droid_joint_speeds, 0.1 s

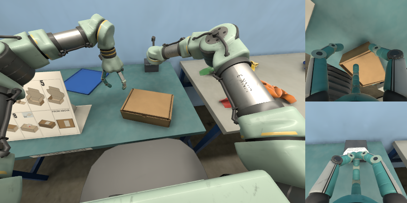R joints 108 10 -132 67 -149 48 29, 820 -114 165, 90 -5 -42, -26 -85 -45, 0, tips 0 -5 147, 6 4 146, -8 5 146. L joints 104 22 -94 80 -115 114 -1, 559 107 149, 0 0 -100, 94 -35 0, 71, tips 0 43 147, 37 -22 147, -37 -22 147. Torso joints 257. Base. Head -8 48. Camera 105 -11 490, 66 -10 -75, -14 -99 0

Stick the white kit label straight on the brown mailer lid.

[0.45, 0.08, -0.08, 0.99, 0.08, 0.72, 0.12, 1.00, 0.000, 0.000, 0.000, 0.000, 0.000, 0.000, 0.000, 0.000, 0.000, 0.00, 0.00, 0.00, 0.01, 0.00, 0.00, 0.01, 0.50, 0.000, 0.000, 0.000, 0.000, 0.000, 0.000, 0.000, 0.000, 0.000, 0.000, 0.000, 0.000, 0.00, 0.00, 0.00]
